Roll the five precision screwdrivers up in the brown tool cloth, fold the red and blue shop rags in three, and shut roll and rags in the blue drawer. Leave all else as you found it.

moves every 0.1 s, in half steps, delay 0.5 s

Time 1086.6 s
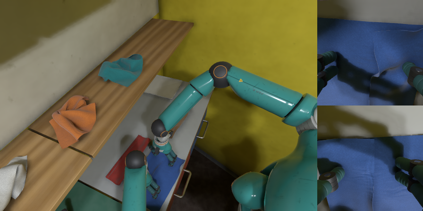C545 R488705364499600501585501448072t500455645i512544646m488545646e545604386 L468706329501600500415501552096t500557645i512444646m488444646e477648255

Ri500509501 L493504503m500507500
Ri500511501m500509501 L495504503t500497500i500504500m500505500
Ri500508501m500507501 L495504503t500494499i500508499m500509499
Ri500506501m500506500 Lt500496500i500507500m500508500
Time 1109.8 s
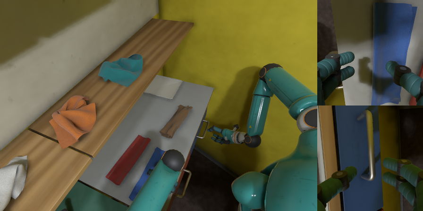C545 R557721407442556559553581476036t500473645i512526647m488525646e609629416 L486690326478597511414476545044t500531645i512470647m488470646e470621252

R489514517t500502500i500499500m500499500
R482522523t500503499i500497499m500497499
R478526527t500502500i500499500m500498500
R475526530t500504499i500496499m500497500
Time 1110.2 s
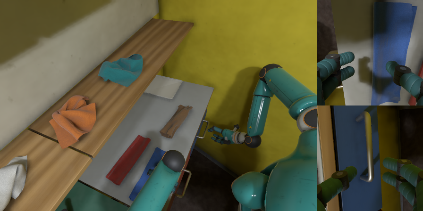C545 R557721407442556559553581476036t500473645i512526647m488525646e609630415 L486690326478597512414475545044t500531645i512470647m488470646e470621252

R475526528t500508498i500493498m500494499
R478520521t500499500i500501500m500501500
R486514514t500497501i500502501m500502501
R493506509
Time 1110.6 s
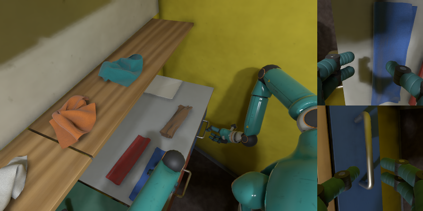C545 R554725411442556559553581476028t500477645i512522646m488522646e608631415 L486690326478597512414475545044t500531645i512470647m488470646e470621252

hold
R500500500
hold
Rt500503500i500496500m500495500
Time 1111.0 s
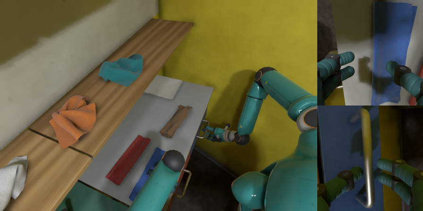C545 R549730416442556559553581476021t500480644i512519646m488519646e605633415 L486690326478597512414475545044t500531645i512470647m488470646e470621252

Rt500504500i500495500
Ri500495500m500494500
Rt500504500i500495500m500494500
Rt500504500i500495500m500495500
Rt500504501i500495500m500494500
Rt500504501i500495500m500494500
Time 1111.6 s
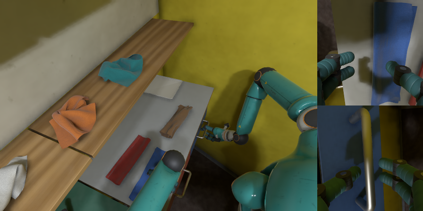C545 R549730417442556559553581476023t500479645i512519647m488519647e605633415 L486690326478597512414475545044t500531645i512470647m488470646e470621252

Rt500505500i500495500m500494500
Rt500506500i500495500m500494500
Rt500506500i500495500
Rt500504498i500497498m500497498
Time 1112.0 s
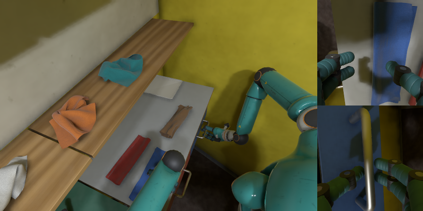C545 R549730417442556559553581476012t500484645i512513647m488513647e605633415 L486690326478597512414475545044t500531645i512470647m488470646e470621252

Rt500511494i500491496m500492496
Rt500517490i500486493m500487493
Rt500520488i500483491m500486492
Rt500519489m500487493
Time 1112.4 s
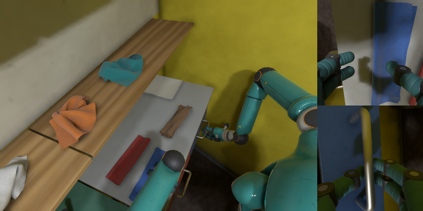C545 R549730417442556559553581476000t500489646i512508647m488506647e605633415 L486690326478597512414475545044t500531645i512470647m488470646e470621252

Rt500519489i500483491m500487493
hold
Rt500518490
hold
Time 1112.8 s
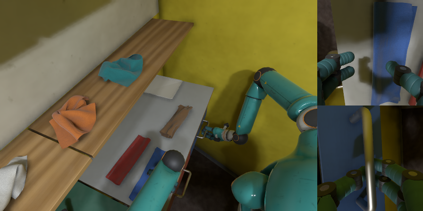C545 R548730418442556559553581476000t500493644i512505646m488500644e605633415 L486690326478597512414475545044t500531645i512470647m488470646e470621252

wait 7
R509500495
R513500494
R515500492
R515498492
R515498492e498500502
R513500492e498502502 Le499494504
hold
R509498495
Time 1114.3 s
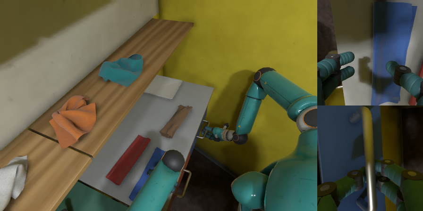C545 R548730418441556559553581476000t500494643i512504645m488499644e605633415 L486690326478597512414475545044t500531645i512470647m488470646e470621252

hold
hold
R515498492
R524498488502502498500i500484491
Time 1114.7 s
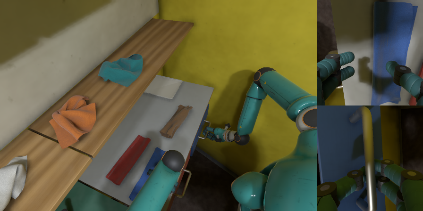C545 R550730417442556559553581476000t500494643i512503645m488499644e604634415 L486690326478597511414476545044t500531645i512470647m488470646e470621252

R537498484
R544498481500502498500
R546498477501502496500
R546500479501502496500
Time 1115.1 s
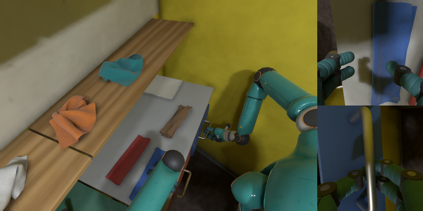C545 R550730417442556559553581476000t500495643i512504645m488499644e605633415 L486690326478597512414475545044t500531645i512470647m488470646e470620252

R546500479
R546498479501502496500e533508497
R546498479501502494500e533508497
R546498479499502494500t500517491
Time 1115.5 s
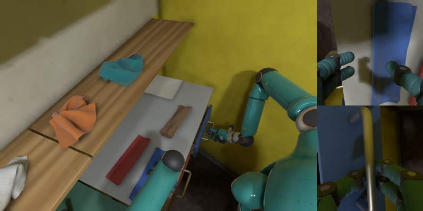C545 R555730414442556560553581475000t500495643i512504645m488499644e607634415 L486690326478597512414475545044t500531645i512470647m488470646e470620252

R546498479499504492500
R546498479500504490500
R546498477500504490500i500483491
R548498479500502490500t500519489
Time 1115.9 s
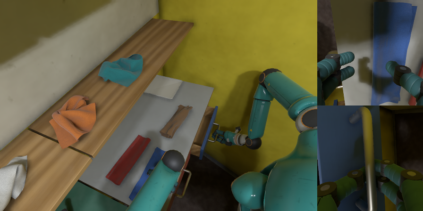C545 R563730410444557560555580475000t500495643i512504645m488499644e612635415 L486690326478597512414475545044t500531645i512470647m488470646e470620252

R548498479500502490500
R546498479500504490500
R546498479500504488500e527504494
R544498479498502488500
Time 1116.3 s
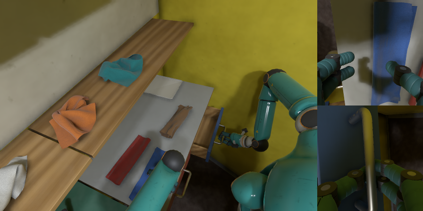C545 R571731407449560561558577473000t500495643i512504645m488499644e616636414 L486690326478597512414475545044t500531645i512470647m488470646e470621252

R537496484499502492500
R529496486499502494500m500487493
R520496491
hold
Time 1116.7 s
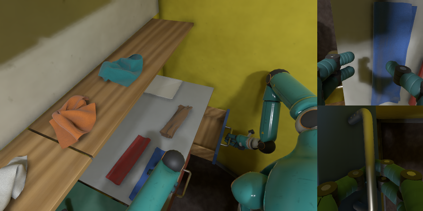C545 R580731403454564561562573471000t500495643i512504646m488499644e619636414 L486690326478597512414475545044t500531645i512470647m488470646e470621252

hold
hold
R517496493502502498500
R526496488503502496500
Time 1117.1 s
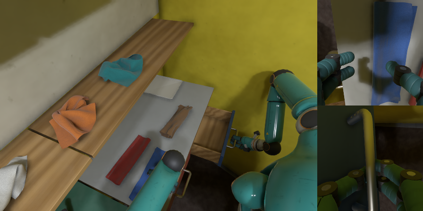C545 R586731400458567561566569470000t500496643i512504646m488499644e622636413 L486690326478597512414475545044t500531645i512470647m488470646e470620252

R533496485501502494500
R533496485501502494500
R533496485501502494500
R530496487501502494500
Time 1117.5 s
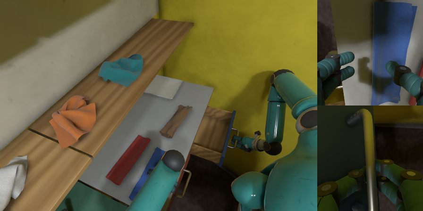C545 R587731400459567561566568469000t500496643i512504646m488499644e623636413 L486690326478597512414475545044t500531645i512470647m488470646e470620252

R532496487501502494500
R532496487
R524496490503502496500
hold
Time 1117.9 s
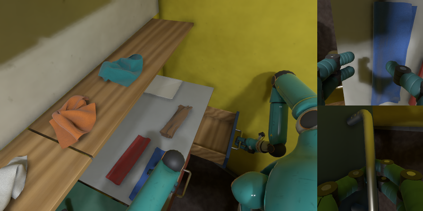C545 R592731398461568562568567469000t500496643i512504646m488499644e624637413 L486690326478597512414475545044t500531645i512470647m488470646e470620252

hold
hold
R515496494501502496500
R522496491
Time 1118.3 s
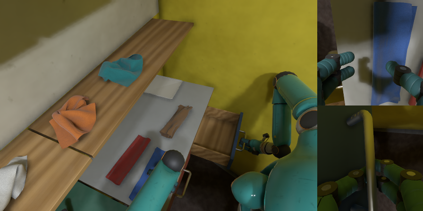C545 R597731395464569562569565468000t500496643i512504646m488499644e626638412 L486690326478597512414475545044t500531645i512470647m488470646e470620252

R526496488501502496500e521500497
R526494488501502494500e525500494
R526494488
R524496490501500496500
R517496493501500496500
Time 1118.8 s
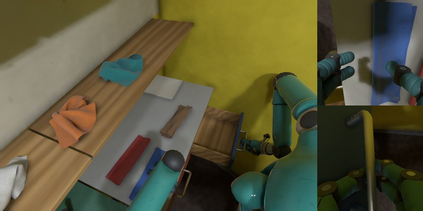C545 R597731395465569563570564468000t500496643i512503646m488499644e626639412 L486690326478597512414475545044t500531645i512470647m488470646e470620252

hold
hold
hold
R513494494501502496500
